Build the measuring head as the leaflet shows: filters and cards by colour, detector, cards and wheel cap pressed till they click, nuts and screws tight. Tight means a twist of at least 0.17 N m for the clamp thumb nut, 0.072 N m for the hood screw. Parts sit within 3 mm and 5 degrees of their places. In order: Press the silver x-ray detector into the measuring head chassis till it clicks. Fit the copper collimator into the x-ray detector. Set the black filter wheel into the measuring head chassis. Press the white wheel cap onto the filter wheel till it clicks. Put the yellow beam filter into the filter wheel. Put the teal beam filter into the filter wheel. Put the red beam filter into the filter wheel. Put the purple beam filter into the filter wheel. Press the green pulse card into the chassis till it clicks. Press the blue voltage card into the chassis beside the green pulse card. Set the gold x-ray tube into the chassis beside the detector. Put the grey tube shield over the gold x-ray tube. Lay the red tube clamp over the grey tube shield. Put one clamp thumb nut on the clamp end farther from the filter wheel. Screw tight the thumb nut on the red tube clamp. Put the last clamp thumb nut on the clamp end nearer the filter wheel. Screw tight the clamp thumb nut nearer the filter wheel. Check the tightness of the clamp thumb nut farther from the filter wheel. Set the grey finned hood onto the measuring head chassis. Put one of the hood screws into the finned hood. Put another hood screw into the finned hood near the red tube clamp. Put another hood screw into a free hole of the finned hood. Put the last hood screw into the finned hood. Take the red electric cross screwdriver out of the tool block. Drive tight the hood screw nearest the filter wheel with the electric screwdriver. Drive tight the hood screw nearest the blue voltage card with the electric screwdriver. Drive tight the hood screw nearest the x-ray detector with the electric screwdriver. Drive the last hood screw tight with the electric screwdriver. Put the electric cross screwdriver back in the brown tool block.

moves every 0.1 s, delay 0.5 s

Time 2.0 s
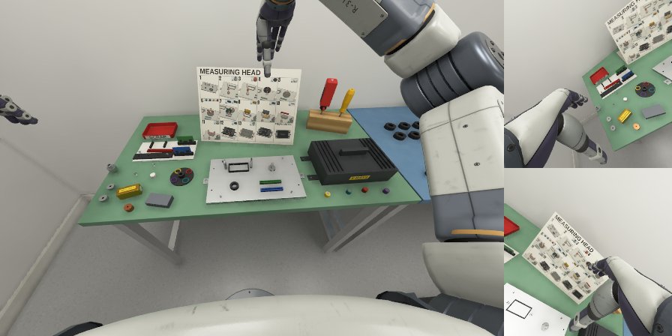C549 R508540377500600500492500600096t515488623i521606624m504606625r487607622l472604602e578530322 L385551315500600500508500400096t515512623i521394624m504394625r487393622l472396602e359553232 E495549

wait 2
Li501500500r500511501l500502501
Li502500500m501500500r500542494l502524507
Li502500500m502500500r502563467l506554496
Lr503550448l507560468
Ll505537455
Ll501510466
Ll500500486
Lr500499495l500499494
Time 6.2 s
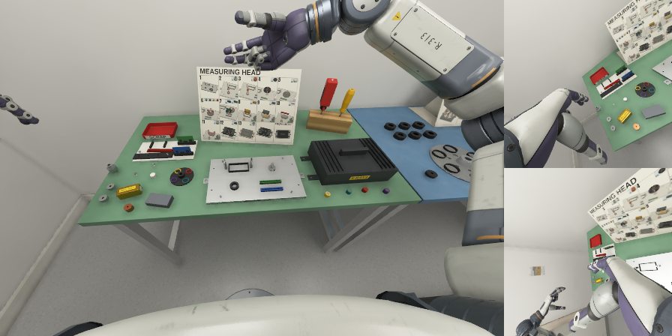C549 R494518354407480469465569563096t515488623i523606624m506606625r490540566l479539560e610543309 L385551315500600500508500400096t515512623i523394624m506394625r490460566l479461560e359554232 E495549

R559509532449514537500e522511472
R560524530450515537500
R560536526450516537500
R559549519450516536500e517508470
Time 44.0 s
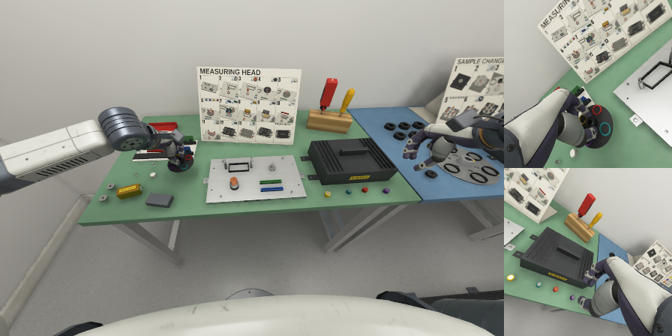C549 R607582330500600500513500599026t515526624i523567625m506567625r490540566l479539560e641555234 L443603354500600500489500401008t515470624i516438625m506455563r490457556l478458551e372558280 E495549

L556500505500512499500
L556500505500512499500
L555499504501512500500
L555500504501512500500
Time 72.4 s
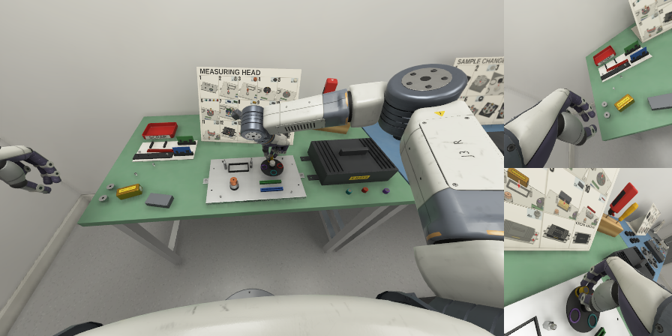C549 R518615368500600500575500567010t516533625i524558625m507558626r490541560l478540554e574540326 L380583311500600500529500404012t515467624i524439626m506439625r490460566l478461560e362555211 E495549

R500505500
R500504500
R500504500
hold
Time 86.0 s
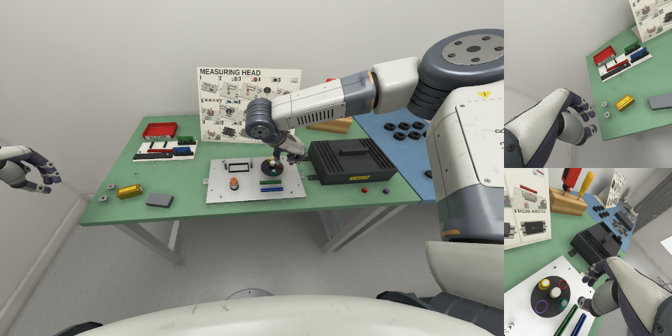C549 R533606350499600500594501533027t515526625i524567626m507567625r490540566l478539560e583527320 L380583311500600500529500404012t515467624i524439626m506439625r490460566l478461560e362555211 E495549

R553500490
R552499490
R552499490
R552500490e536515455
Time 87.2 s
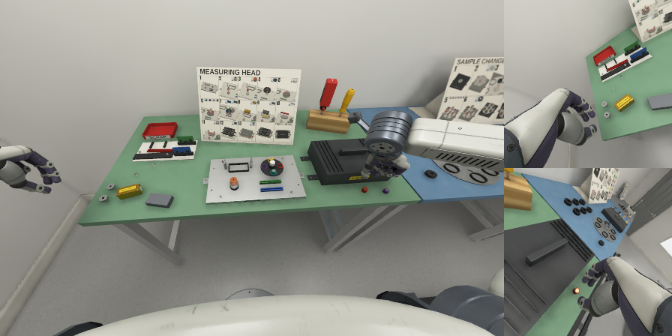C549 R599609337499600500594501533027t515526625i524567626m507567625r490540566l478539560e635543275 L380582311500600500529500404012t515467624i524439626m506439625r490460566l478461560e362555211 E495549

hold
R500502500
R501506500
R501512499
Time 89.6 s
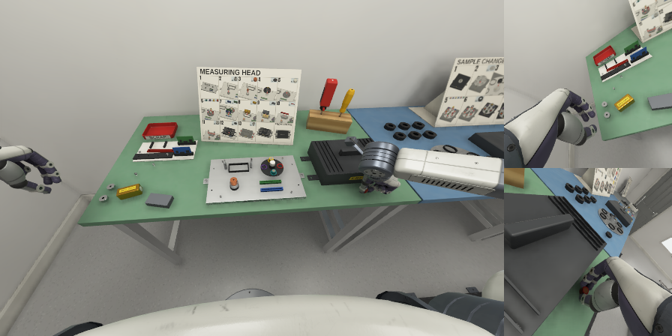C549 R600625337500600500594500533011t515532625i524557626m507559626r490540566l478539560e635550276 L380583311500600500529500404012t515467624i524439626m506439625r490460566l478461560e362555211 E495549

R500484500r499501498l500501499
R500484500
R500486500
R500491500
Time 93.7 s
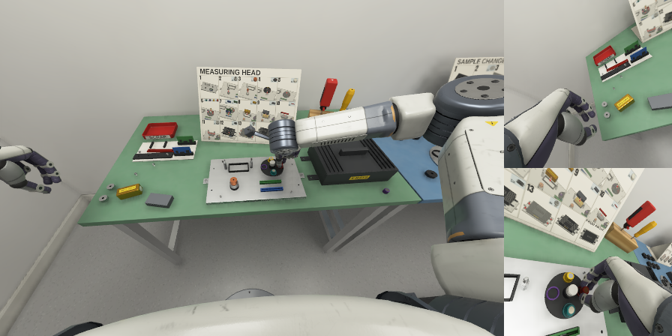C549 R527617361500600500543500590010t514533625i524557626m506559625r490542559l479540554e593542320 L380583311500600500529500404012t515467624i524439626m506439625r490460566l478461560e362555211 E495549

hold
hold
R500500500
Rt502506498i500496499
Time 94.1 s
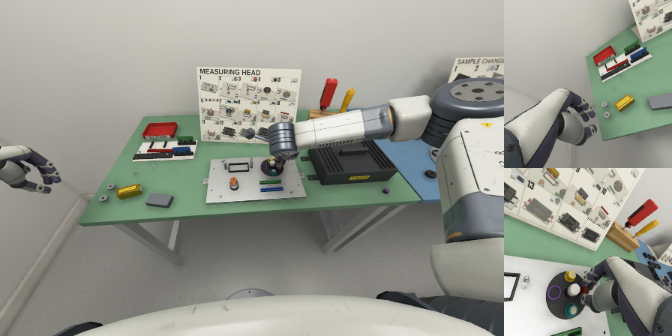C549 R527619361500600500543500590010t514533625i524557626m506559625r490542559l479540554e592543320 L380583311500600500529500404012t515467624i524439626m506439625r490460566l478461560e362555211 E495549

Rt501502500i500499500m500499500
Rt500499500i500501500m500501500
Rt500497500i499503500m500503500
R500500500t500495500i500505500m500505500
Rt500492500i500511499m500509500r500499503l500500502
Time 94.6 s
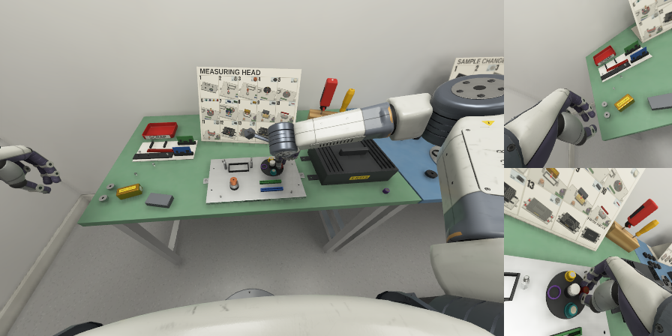C549 R527619361500600500543500590010t514533625i524557626m506559625r490542559l479540554e592542320 L380583311500600500529500404012t515467624i524439626m506439625r490460566l478461560e362555211 E495549

Rt500495499i500508499m500505500r500498503l500500503
Rt501498499r500498504l500500503
Rt501501500i500501500r500499503
Rl500500502
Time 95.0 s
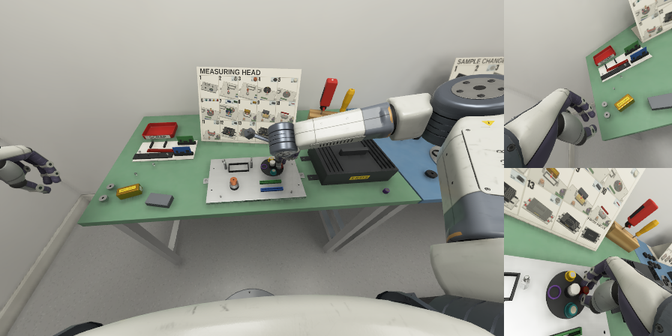C549 R527619361500600500543500590018t514529625i524561626m506563625r490542559l479540554e592542320 L380583311500600500529500404012t515467624i524439626m506439625r490460566l478461560e362555211 E495549

Ri500499500r500500502
hold
Rl500499501
Rr500501501
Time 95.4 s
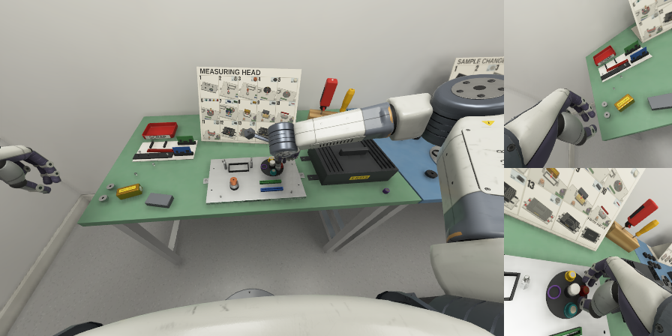C549 R527619361500600500543500590026t515526625i524568625m506567625r490540564l478540558e592542320 L380583311500600500529500404012t515467624i524439626m506439625r490460566l478461560e362555211 E495549

hold
Rl501500501
hold
R500499500
R500492500
R501483499500501500500
R507474498500502500500
R516469496500503500500
R529475492500505500500
R542486488500506500500e534492476
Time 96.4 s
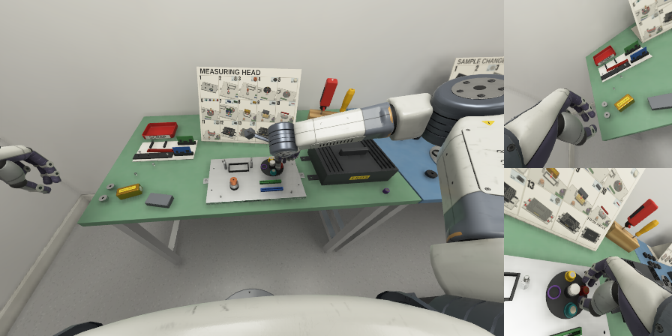C549 R527617361500600500543500590026t515526625i524567625m506567625r490540566l479540560e593541320 L380583311500600500529500404012t515467624i524439626m506439625r490460566l478461560e362555211 E495549

R549495487500507500500
R550499487500508500500
R549501487500509500500
R549500487500509500500e534506466
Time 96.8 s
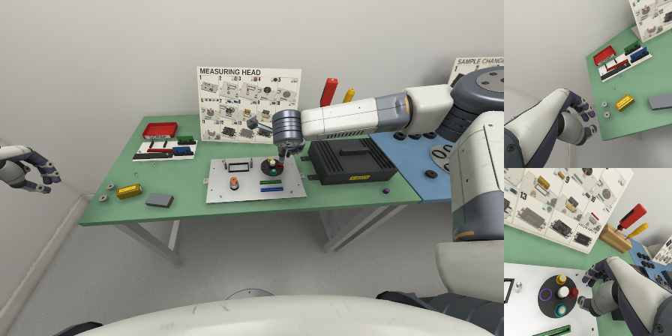C549 R532607360500600500546500589026t515526625i524567625m506567625r490540566l479540560e600536315 L380583311500600500529500404012t515467624i524439626m506439625r490460566l478461560e362555211 E495549

R548500487499508499500e531505465
R549500486499508499500e530509462
R550500486500508500500e529513458
R550500487500508500500
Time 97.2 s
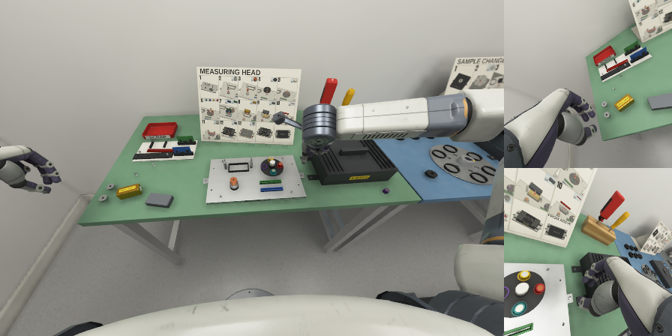C549 R552605354500600500556500583026t515526625i524567625m506567625r490540566l479540560e616538302 L380583311500600500529500404012t515467624i524439626m506439625r490460566l478461560e362555211 E495549

R549501487500508499500
R549501486500508499500
R548500486500508500500
R549500487500508500500
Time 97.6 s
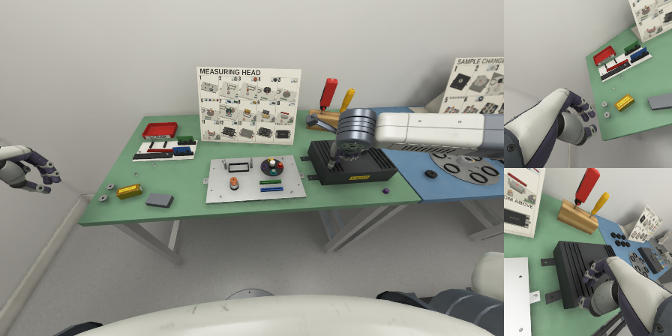C549 R573605348500600500566500575026t515526625i524567625m506567625r490540566l479540560e630542285 L380583311500600500529500404012t515467624i524439626m506439625r490460566l478461560e362555211 E495549

R548503487500508499500
R546508488500507499500
R534518491500506500500
R521526494500504500500
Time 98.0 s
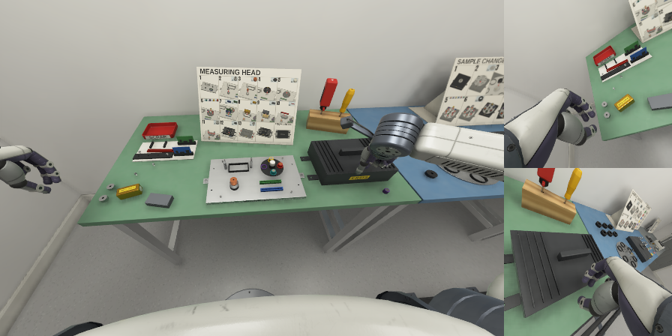C549 R595605342500600500574500567026t515526625i524567625m506567625r490540566l479540560e638550266 L380583311500600500529500404012t515467624i524439626m506439625r490460566l478461560e362555211 E495549

R510526497
R503521499
R500511500
hold
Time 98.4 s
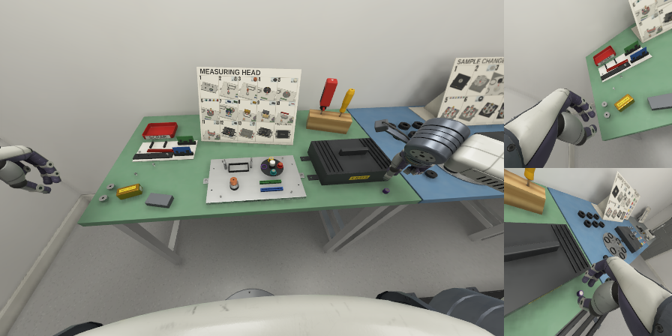C549 R615607337500600500581500559026t515526625i524567625m506567625r490540566l479540560e641557252 L380583311500600500529500404012t515467624i524439626m506439625r490460566l478461560e362555211 E495549

R500500500
hold
R500501500
R500506501
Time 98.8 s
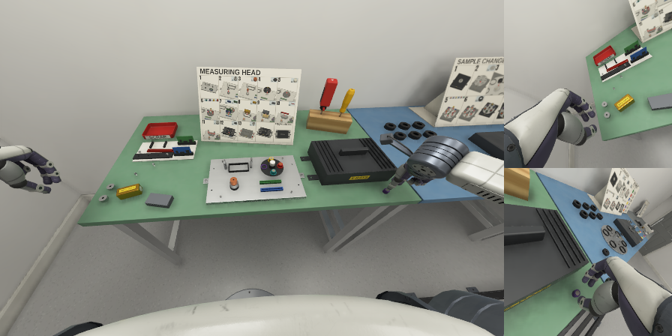C549 R618618336500600500582500557026t515526625i524567625m506567625r490540566l479540560e641557250 L380583311500600500529500404012t515467624i524439626m506439625r490460566l478461560e362555211 E495549

R500511501
R500514500
R500514500
R500511500
R500507500
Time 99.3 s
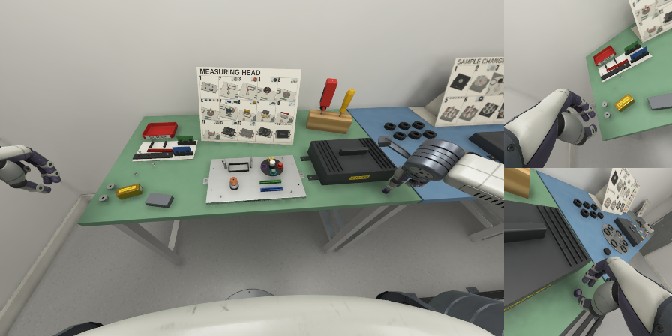C549 R619619336500600500582500557026t515526625i524567625m506567625r490540566l479540560e641557251 L380583311500600500529500404012t515467624i524439626m506439625r490460566l478461560e362555211 E495549

R500503500
R500501500
hold
Rt500506500i500496500m500496500
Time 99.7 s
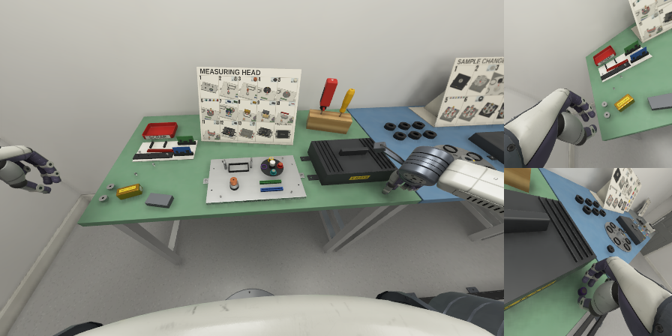C549 R619625336500600500582500557026t515526625i524567625m506567625r490540566l479540560e641557252 L380583311500600500529500404012t515467624i524439626m506439625r490460566l478461560e362555211 E495549

hold
Rt500505500i500496500m500495500
Rt500505500i500496500m500495500
Rt500505500i500496500m500495500
Rt500505500i500495500m500495500
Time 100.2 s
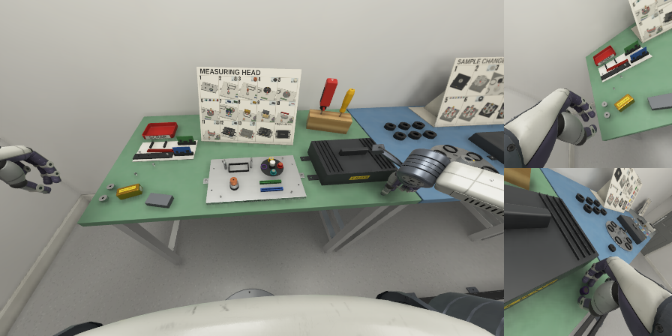C549 R619625336500600500582500557024t515528625i524566625m506566625r490540566l479540560e641557253 L380583311500600500529500404012t515467624i524439626m506439625r490460566l478461560e362555211 E495549

Rt500500499i500495500m500501500
Rt500505499i499499500m500498499
Rt500509497i499499499m500497498r500500497l500500498
Rt501508498i499500499m500497499
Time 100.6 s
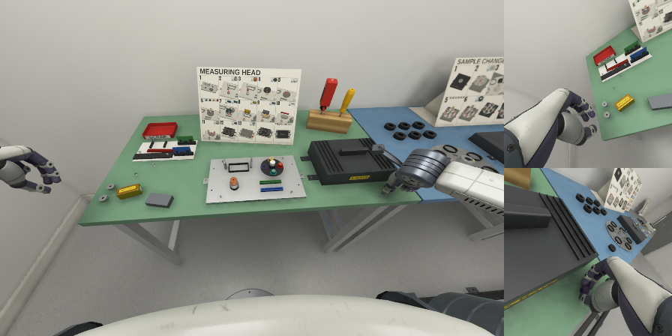C549 R619625336500600500582500557012t515534625i524561625m506561626r490540566l479540560e641557253 L380583311500600500529500404012t515467624i524439626m506439625r490460566l478461560e362555211 E495549

R500498500t501506498r500500497l500500497
R500495500t500505499i500498499r500500497
R500490500i500497499l500500498
R500485500
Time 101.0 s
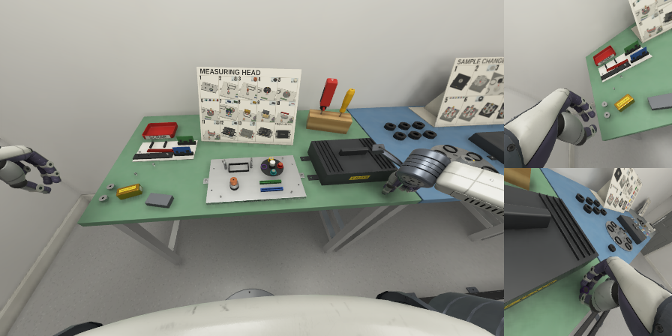C549 R619625336500600500582500557011t515534625i524560626m506560626r490540566l479540559e641557253 L380583311500600500529500404012t515467624i524439626m506439625r490460566l478461560e362555211 E495549

R500483500
R500484500
R500489500
R500495500
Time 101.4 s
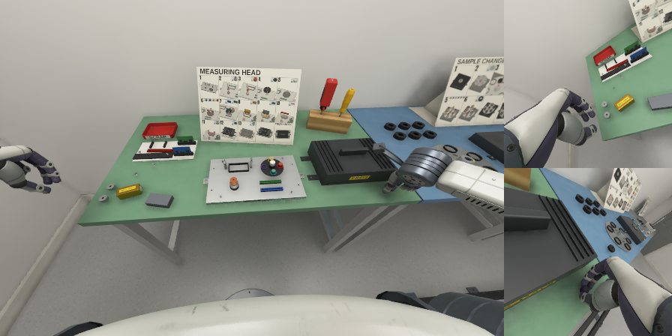C549 R619623336500600500582500557011t515535625i524560625m506561626r490540562l479540556e641557252 L380583311500600500529500404012t515467624i524439626m506439625r490460566l478461560e362555211 E495549

R500499500
hold
hold
R500492500
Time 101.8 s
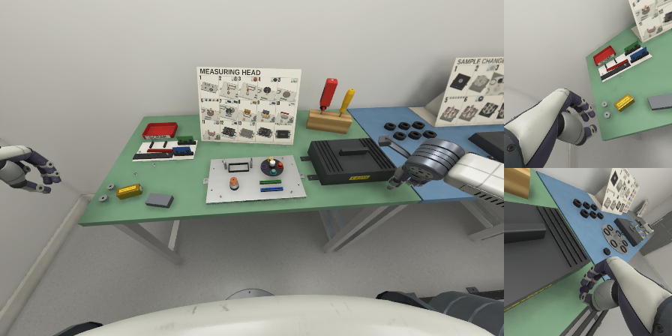C549 R619616336500600500582500557010t515535625i524560625m506561626r490540561l478540555e641557251 L380583311500600500529500404012t515467624i524439626m506439625r490460566l478461560e362555211 E495549

R498482500
R491474502500498500500
R482471504499496500500
R468479507499492500500
R456490510500489500500
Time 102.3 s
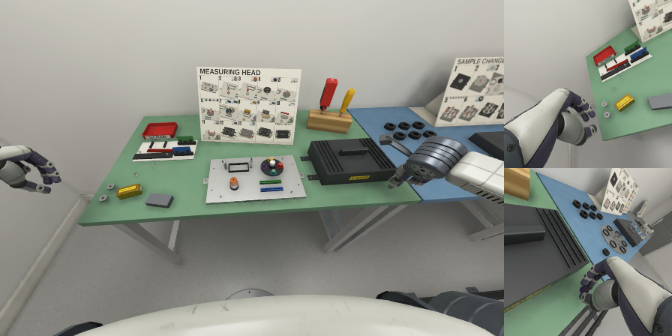C549 R618614336500600500582500557010t515535625i524560625m506561626r490540561l478540555e641557250 L380583311500600500529500404012t515467624i524439626m506439625r490460566l478461560e362555211 E495549

R450497511500488500500
R449500511500488500500e490485538
R450501511500487500500e489481537
R450500511500487500500e486484539
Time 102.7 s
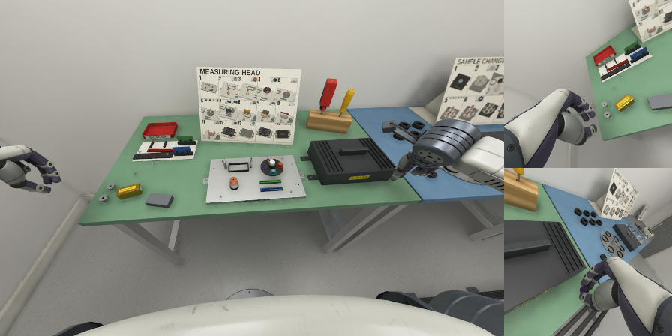C549 R611604338500600500579500562010t515535625i524560625m506561626r490540561l478540555e640555255 L380583311500600500529500404012t515467624i524439626m506439625r490460566l478461560e362555211 E495549

R449500511500488500500e484486540
R450501511500488501500e479486540
R450500511500487501500
R449500511500487501500
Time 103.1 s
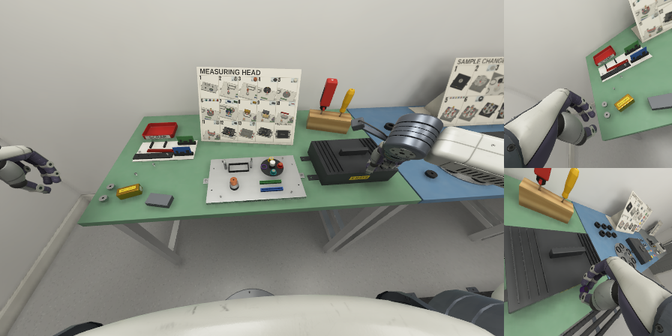C549 R586604343501600500564500577010t515535625i524560625m506561626r490540561l478540555e637548270 L380583311500600500529500404012t515467624i524439626m506439625r490460566l478461560e362555211 E495549

R449501511500488500500
R450501511500488500500e469490536
R450500511500487500500e468490533
R450500511500488501500t501505498m500496498r500501499e468493530
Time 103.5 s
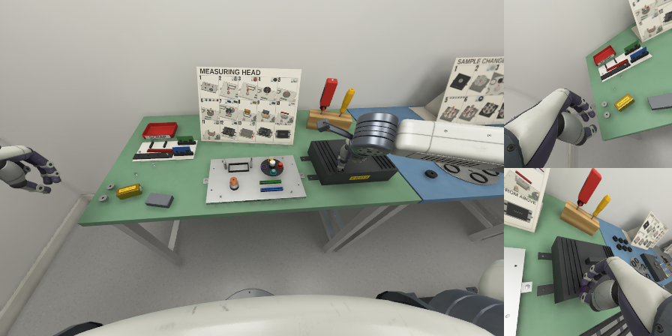C549 R567604347500600500551500586010t515535625i524560625m506561626r490540561l478540555e628542287 L380583311500600500529500404012t515467624i524439626m506439625r490460566l478461560e362555211 E495549

R450501510500488501500e466496528
R450500511500487500500e466497526
R450501511501487500500e465499524
R452504511501488501500e466501521
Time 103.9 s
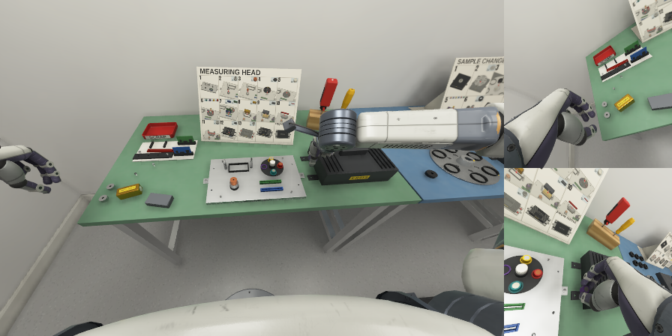C549 R545604352501600500534500594010t515535625i524560625m506561626r490540561l478540555e615538303 L380583311500600500529500404012t515467624i524439626m506439625r490460566l478461560e362555211 E495549

R463514508500491501500
R474522506500494501500t501506499l500501499
R487525503500497500500t501507499
R496520501r500501499
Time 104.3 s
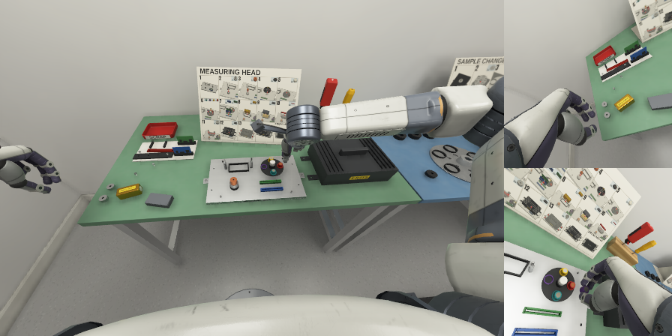C549 R521605357501600500514500599010t516535624i524560625m507560625r490541560l478540555e599537315 L380583311500600500529500404012t515467624i524439626m506439625r490460566l478461560e362555211 E495549

R500511499t500506498
R500504499501500501500t500505498
hold
Ri499498500r500499501
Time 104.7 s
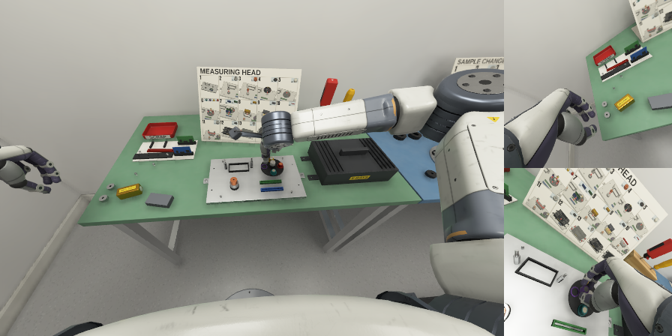C549 R511612359501600499506500600010t516535625i524560625m507560625r490541560l478540555e590541321 L380583311500600500529500404012t515467624i524439626m506439625r490460566l478461560e362555211 E495549

R501501501
R501503501500499500500
R501506501
R500506500
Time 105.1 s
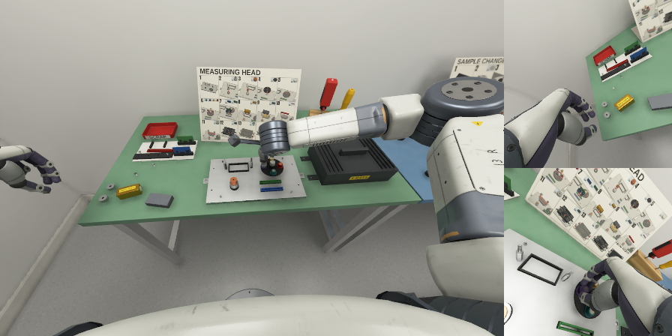C549 R511615359500600500506500600010t516535625i524560625m507560625r490542560l478541554e589543322 L380583311500600500529500404012t515467624i524439626m506439625r490460566l478461560e362555211 E495549

R500505500
R500505500
R500504500
R500502500
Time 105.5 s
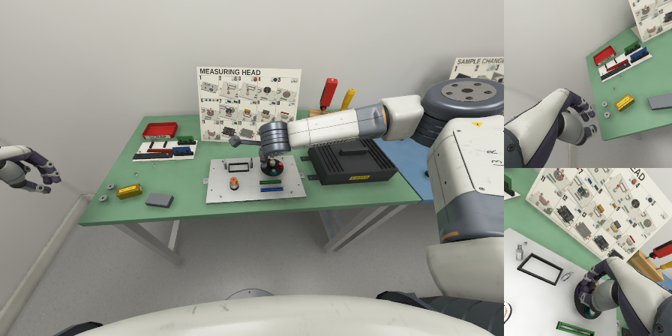C549 R511617359500600500505500600010t516535624i523560626m507560625r490541560l478541554e590544322 L380583311500600500529500404012t515467624i524439626m506439625r490460566l478461560e362555211 E495549

hold
hold
Rt499505499i500498499m499498500
R501500501t499504499m500498500
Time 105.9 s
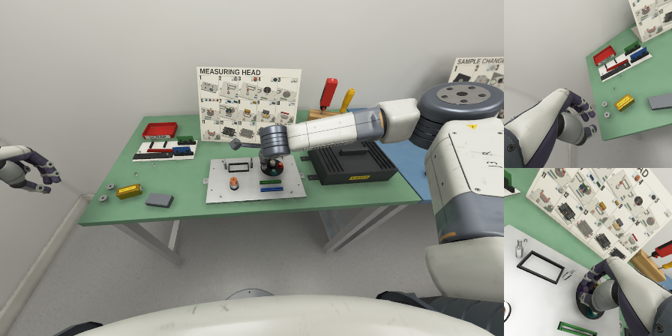C549 R511619359500600500505500600010t516534624i523560626m507560625r490541560l478541554e589545322 L380583311500600500529500404012t515467624i524439626m506439625r490460566l478461560e362555211 E495549

Rt500501500i500499500m500499500e498495500
Rt501499500i500501501m501501500
R500500500t500497500i500504501m500504500
Rt500495500i500506500m500505500
Rt499493500i500507500m500508500r500500502l500500502
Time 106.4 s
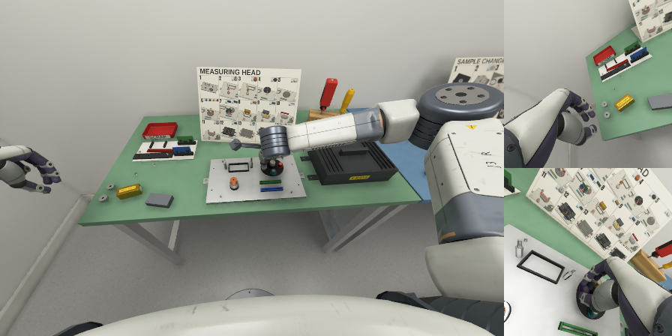C549 R511619359500600500505500600010t516534625i524560625m506560625r490541560l478541554e590545322 L380583311500600500529500404012t515467624i524439626m506439625r490460566l478461560e362555211 E495549

Ri500504499m500504500r500499503
Rt500497500
Rr500500502l500500502
Rr500500502
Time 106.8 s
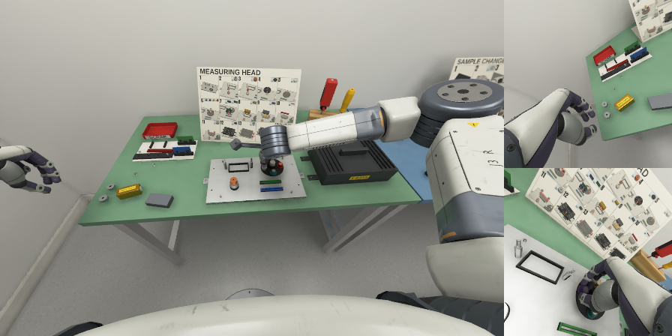C549 R512619359500600500505500600015t516532625i524562626m507562625r490541560l478541554e589544322 L380583311500600500529500404012t515467624i524439626m506439625r490460566l478461560e362555211 E495549

Rr500500502
Rr500500502l501499502
hold
hold
